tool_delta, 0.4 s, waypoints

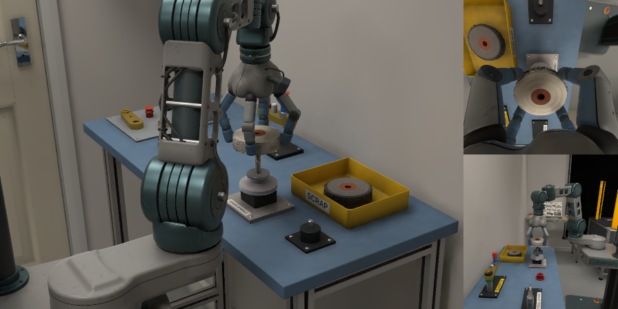R 31 591 1435, 0 100 0, -97 0 24, 93, tips 0 -56 157, 56 0 157, 0 56 157, -56 0 157. Base. Camera 746, -1 40 92, 100 3 0

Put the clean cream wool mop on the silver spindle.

R500500507500500500485t500528493i457500486m500457486r544500486 B500500500
